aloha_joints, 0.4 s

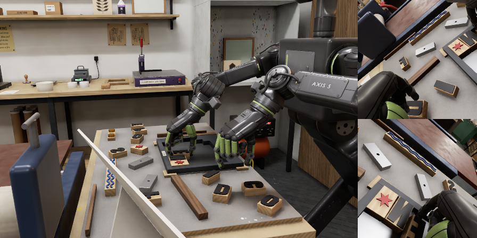R joints 69 14 -79 101 35 -92 80, 494 26 38, 0 2 -100, 100 -1 0, 30, tips 15 16 124, 15 76 125, 6 45 63, -10 42 56, -22 42 51. L joints 73 71 -76 138 51 -78 70, 398 239 85, 0 -1 -100, -100 0 0, 34, tips 15 -13 124, 15 -80 125, 6 -43 74, -10 -40 66, -21 -39 60. Torso joints 382. Base. Camera 657 906 386, -17 -95 -26, -98 18 -2
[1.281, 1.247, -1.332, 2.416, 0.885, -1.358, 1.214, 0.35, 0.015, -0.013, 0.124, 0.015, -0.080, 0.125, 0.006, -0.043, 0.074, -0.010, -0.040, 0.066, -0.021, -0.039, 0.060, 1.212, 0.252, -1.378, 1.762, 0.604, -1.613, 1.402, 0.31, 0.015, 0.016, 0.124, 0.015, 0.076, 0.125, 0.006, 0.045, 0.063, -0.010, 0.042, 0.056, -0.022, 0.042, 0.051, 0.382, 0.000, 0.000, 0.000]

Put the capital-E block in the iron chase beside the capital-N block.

[1.281, 1.247, -1.332, 2.416, 0.885, -1.358, 1.214, 0.35, 0.015, -0.013, 0.124, 0.015, -0.079, 0.125, 0.006, -0.043, 0.074, -0.010, -0.040, 0.066, -0.021, -0.039, 0.060, 1.207, 0.232, -1.383, 1.744, 0.594, -1.609, 1.406, 0.15, 0.016, 0.031, 0.122, 0.017, 0.062, 0.123, 0.006, 0.045, 0.063, -0.011, 0.043, 0.056, -0.021, 0.041, 0.051, 0.382, 0.000, 0.000, 0.000]
